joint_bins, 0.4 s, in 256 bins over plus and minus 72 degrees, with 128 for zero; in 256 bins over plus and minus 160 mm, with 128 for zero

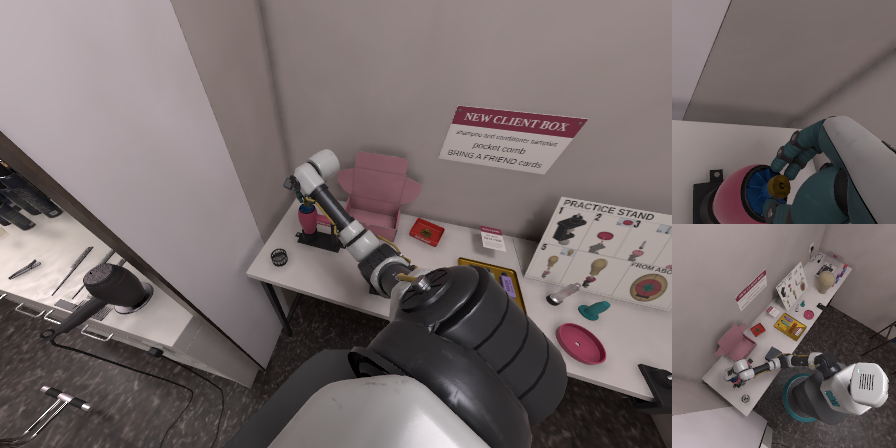R joints 26 28 92 22 -81 8, 551 -415 206, 0 -1 -100, 99 -15 0, 26, tips 15 26 125, 24 67 126, 6 68 125, -10 40 63, -21 39 58. Torso joints 455. Base. Head -45 47. Camera 48 -62 738, 48 -48 -73, -71 -71 0

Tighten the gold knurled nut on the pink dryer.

147 136 99 178 113 45 70 128 128 128 128 128 128 128 128 128 128 128 130 128 128 128 128 128 128 128 128 128
